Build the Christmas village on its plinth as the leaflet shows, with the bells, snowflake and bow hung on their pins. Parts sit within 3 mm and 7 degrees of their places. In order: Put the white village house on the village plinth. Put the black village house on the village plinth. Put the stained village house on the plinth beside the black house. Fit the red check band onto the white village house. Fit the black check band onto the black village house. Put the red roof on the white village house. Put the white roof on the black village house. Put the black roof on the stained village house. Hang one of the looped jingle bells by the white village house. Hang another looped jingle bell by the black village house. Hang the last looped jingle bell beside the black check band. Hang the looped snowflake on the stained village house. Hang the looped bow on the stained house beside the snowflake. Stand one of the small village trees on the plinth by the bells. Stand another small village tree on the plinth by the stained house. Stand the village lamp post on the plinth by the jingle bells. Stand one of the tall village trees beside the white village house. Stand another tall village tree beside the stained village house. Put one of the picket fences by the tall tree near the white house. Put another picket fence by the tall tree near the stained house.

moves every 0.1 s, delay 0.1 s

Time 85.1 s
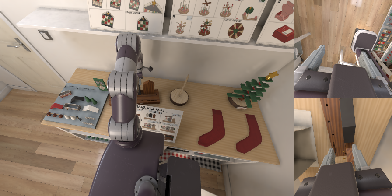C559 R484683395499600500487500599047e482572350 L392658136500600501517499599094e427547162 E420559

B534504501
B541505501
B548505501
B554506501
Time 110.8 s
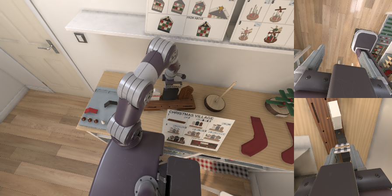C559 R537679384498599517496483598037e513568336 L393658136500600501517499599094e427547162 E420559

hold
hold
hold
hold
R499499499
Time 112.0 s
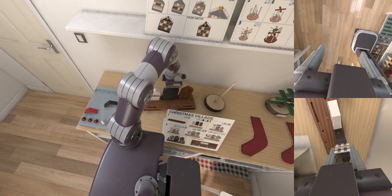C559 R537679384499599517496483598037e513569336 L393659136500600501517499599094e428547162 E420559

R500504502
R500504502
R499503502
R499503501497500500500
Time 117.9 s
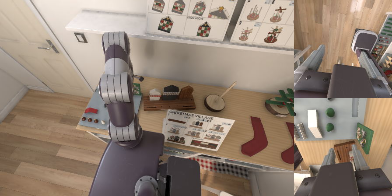C559 R467684377501600501501499600046e472566342 L393659136500600501517499599094e428547162 E420559

R444513489
R445516488
R447519486
R448521486
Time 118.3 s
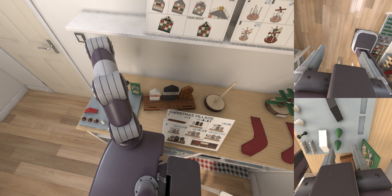C559 R444690372502600501502499600046e456570341 L393659136500600501517499599094e428547162 E420559

R448523486
R448524486
R449524485500500502500
R449524485
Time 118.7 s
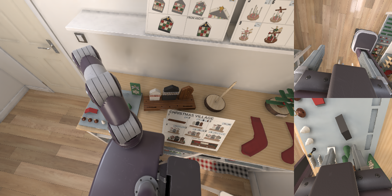C559 R423699366502600501502499600046e441580338 L393659136500600501517499599094e428547162 E420559

R449523485
R449523485
R449523485
R451523486
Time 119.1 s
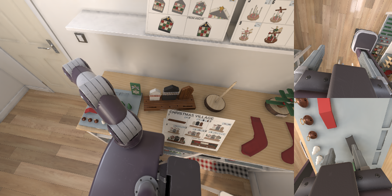C559 R402709360501600501502499600046e428592334 L393659136500600501517499599094e428547162 E420559

R454522487
R463519489
R474515492
R486509496
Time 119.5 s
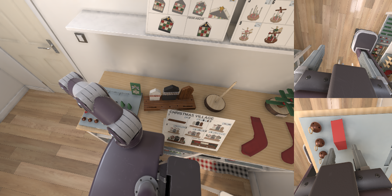C559 R384718354501600501502499600046e419606328 L393659136500600501517499599094e429547162 E420559

hold
hold
hold
hold
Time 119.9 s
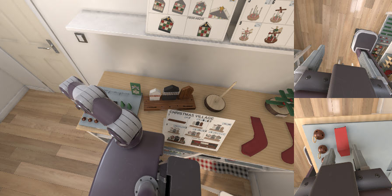C559 R380721353501600501502499600046e417609327 L393659136500600501517499599094e429547162 E420559

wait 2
R501500501
hold
R502499500
hold
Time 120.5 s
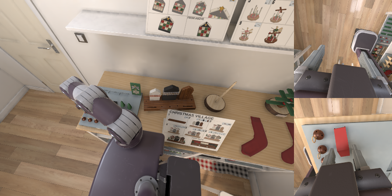C559 R380721353500600501502499600046e417610327 L393659136500600501517499599094e429547162 E420559

hold
R501506500499501500500
R501512499
R502515499
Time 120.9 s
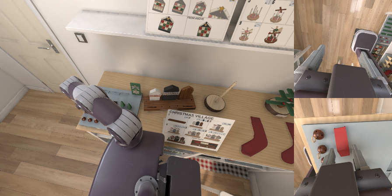C559 R380722353500600500503500600046e417611328 L393659136500600501517499599094e429547162 E420559

R501513500
R501512500
R501510500
R501506499
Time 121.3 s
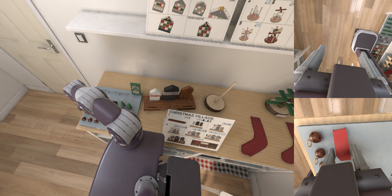C559 R381728353501600500503500600046e417617327 L393659136500600501517499599094e429547162 E420559

R501502500
hold
R501499500500500500485
hold
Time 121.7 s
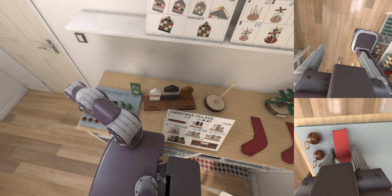C559 R381730353501600500503500600046e417619327 L393659136500600501517499599094e429547162 E420559

hold
hold
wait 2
R503491501
R507483503
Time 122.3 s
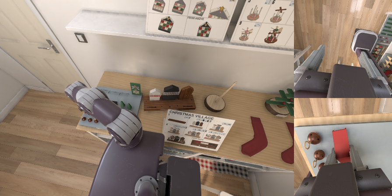C559 R381730353501600500503500600035e417619327 L393659136500600501517499599094e429547162 E420559

R518479509500499501500
R531480514
R541479519500499500500
R546477521500499499500
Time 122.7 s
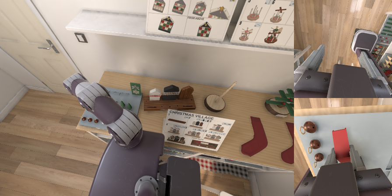C559 R389721358499600500502500600035e421608331 L393659136500600501517499599094e429547162 E420559

R548476522
R549476522500499499500
R549476523
R548475523500499499500
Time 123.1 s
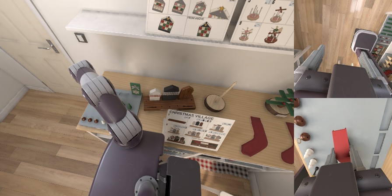C559 R408712367499600500501500600035e431596338 L393659136500600501517499599094e428547162 E420559

R548475522
R548474522
R548474522500499498500
R547474522
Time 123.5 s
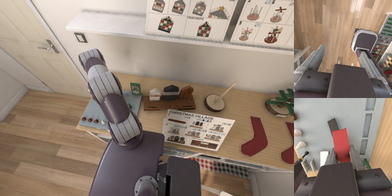C559 R430700377499600500500500600035e448583344 L393659136500600501517499599094e428547162 E420559

R545474522
R543475520
R536479516
R527485512
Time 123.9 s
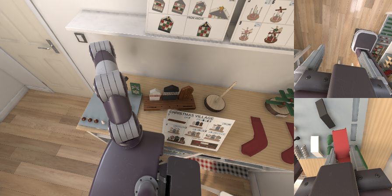C559 R445691385499600500499500600035e457577346 L393659136500600501517499599094e428547162 E420559

R515491507
hold
hold
hold
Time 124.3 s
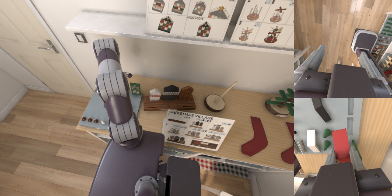C559 R450688387500600500499500600035e461575347 L393659136500600501517499599094e428547162 E420559

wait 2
R501499499
hold
R501499499
hold
R501499499
hold
B497500500
B488500500
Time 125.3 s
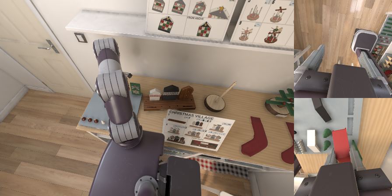C559 R450688387500600500499500600035e462575347 L393659136500600501517499599094e428547162 E420559

B474500500
R504498498500500501500 B461500500
B450499500
R505498499 B441499500
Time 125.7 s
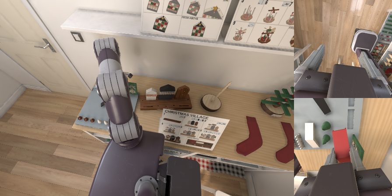C559 R452688387500600500499500600035e462574347 L395659136500600501517499598094e428547162 E420559

B436499500
B435500500
B437500500
B441500500
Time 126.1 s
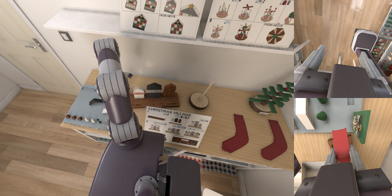C559 R450688387500600500499500600035e458575347 L393658136500600501517499599094e424547162 E420559

B449499500
B460499500
B473500500
B487500500
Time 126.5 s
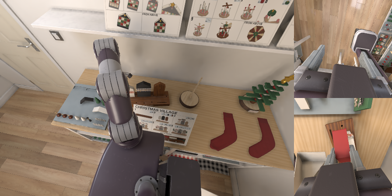C559 R449688387499600500499500600035e458575347 L392658136500600501517499599094e424547162 E420559

hold
hold
hold
hold
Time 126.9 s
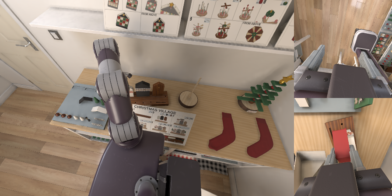C559 R450688387500600500499500600035e462575347 L393659136500600501517499598094e429548162 E420559

hold
hold
hold
hold
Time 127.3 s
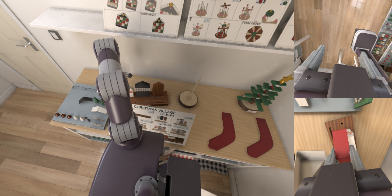C559 R450688387500600500499500600035e461575347 L393659136500600501517499599094e427547162 E420559

hold
hold
R512505508500499500500
R522511517500497500500
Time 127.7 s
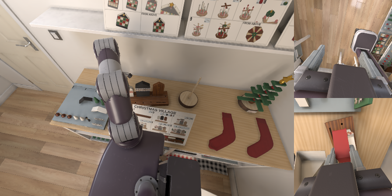C559 R450688387500600500499500600035e462575347 L393659136500600501517499599094e428547162 E420559

R523516518
R516517513501498500500
R509511506
R503503502
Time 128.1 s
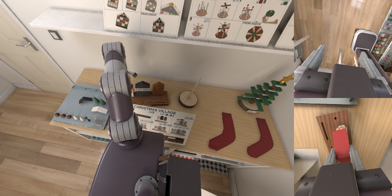C559 R458695393500600499496501600035e466582351 L393658136500600501517499599094e428547161 E420559

hold
hold
hold
hold
R501500499
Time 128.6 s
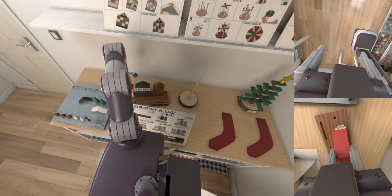C559 R458696394500600500496500600035e466583352 L393659136500600501517499599094e428547162 E420559

R501502499
R501504498
R500505499
R500505499
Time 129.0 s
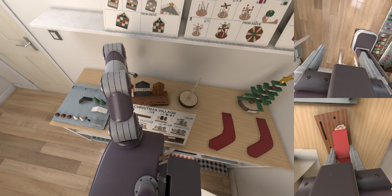C559 R458697394500600500496500600035e466583352 L393659136500600501517499599094e428547162 E420559

R501505499
R501505499
R501505499
R500504499
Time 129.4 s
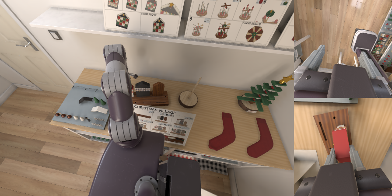C559 R458699394500600500496500600035e466585353 L393659136500600501517499599094e428547162 E420559

R500504499
R501503499
R501502499
hold
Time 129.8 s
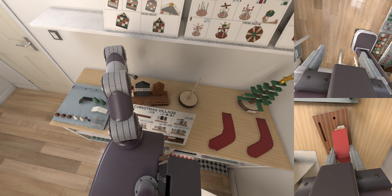C559 R458701394500600500496500600035e466587353 L393659136500600501517499599094e428547162 E420559

hold
hold
R501501499499500500510
R501501499500500500508
R501501499500500500500
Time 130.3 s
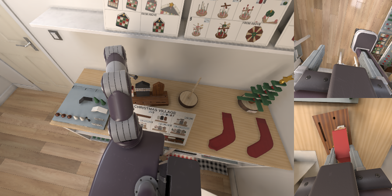C559 R458701394500600500496500600035e466587354 L393659136500600501517499599094e428547162 E420559

hold
hold
hold
hold
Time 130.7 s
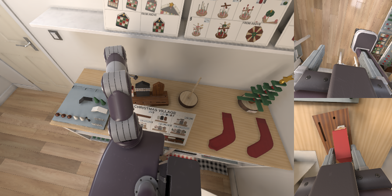C559 R458702394500600500496500600043e466587353 L393659136500600501517499599094e428547162 E420559

hold
hold
R500490499
R500481499
R500475499
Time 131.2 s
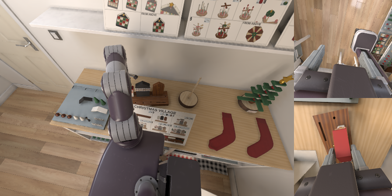C559 R458699394500600500496500600043e466586353 L393659136500600501517499599094e428547162 E420559

R499476498
R492483494
R483491488500501500500
R472498481
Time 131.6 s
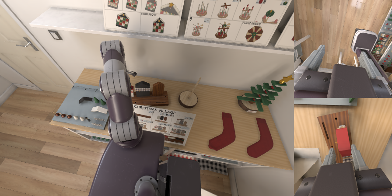C559 R456691392500600500496500600043e466579350 L393659136500600501517499599094e428547162 E420559

R463502475500502500508
R457505471500503500500
R455508470500503501500
R454512470499503501500
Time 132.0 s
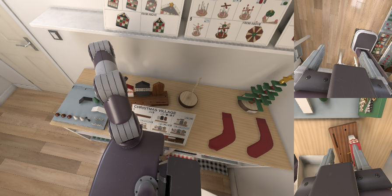C559 R440693382501600501500499600051e456577346 L393659136500600501517499599094e428547162 E420559

R455515470499504501500
R456519471500504501500
R457523471500504501500
R459526472499505501500
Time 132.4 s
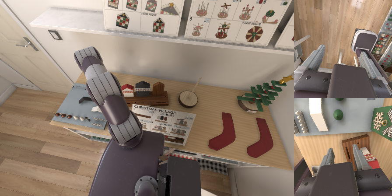C559 R422700370501600501505499600051e443581341 L393659136500600501517499599094e428547162 E420559

R460529474499505501500
R462530476500505501500
R465529477500505501500
R472525481500504501500
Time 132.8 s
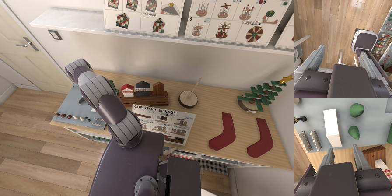C559 R406712359501600500512500599051e431592336 L393659136500600501517499599094e428547162 E420559

R480520486500503501500
R489511493
hold
R501500500
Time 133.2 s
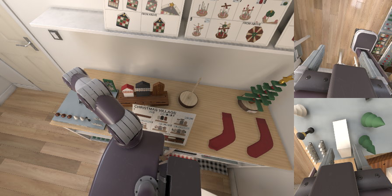C559 R399719354501600500516500599051e424600332 L393659136500600501517499599094e429547162 E420559

hold
hold
hold
R500506501
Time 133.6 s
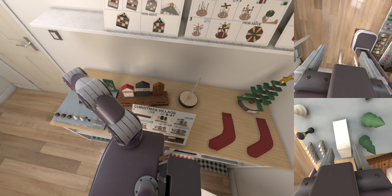C559 R398719354500600500516500599051e424600332 L393659136500600501517499599094e428547162 E420559

R499513502
R500515502499500500500
R501514501
R501513500
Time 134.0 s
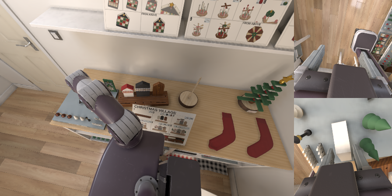C559 R398724355501600499516501599051e424605333 L393659136500600501517499599094e428547162 E420559

R501511500
R501506500
hold
hold
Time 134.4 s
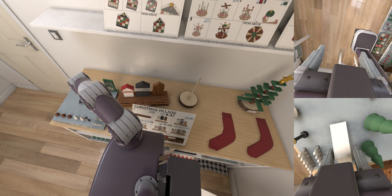C559 R398728355501600499516501599051e424609333 L393659136500600501517499599094e429547162 E420559

R501499499500500500485
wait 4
R501499500500500500496
hold
hold
R502491500
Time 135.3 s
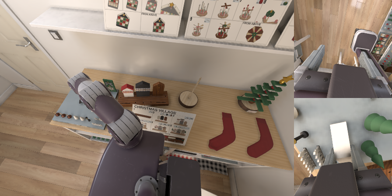C559 R398728355501600499516501599039e424609333 L393659136500600501517499599094e428547162 E420559

R505481501501500500500
R514473504501499500500
R523468507500498500500
R531463510500498500500
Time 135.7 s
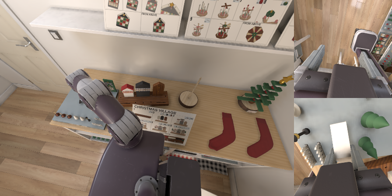C559 R401722356500600500515500599039e426602333 L393659136500600501517499599094e429547162 E420559

R535459512500498500500
R538458512500497499500
R540459512499497499500
R542461514499497499500
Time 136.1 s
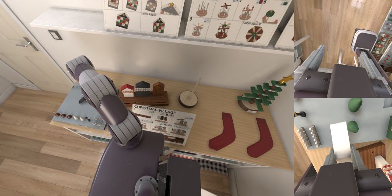C559 R416704361499600501511500599039e438582336 L393659136500600501517499599094e428547162 E420559

R545464515500497499500
R547467515500497499500
R549470515500497499500
R551473516500497499500
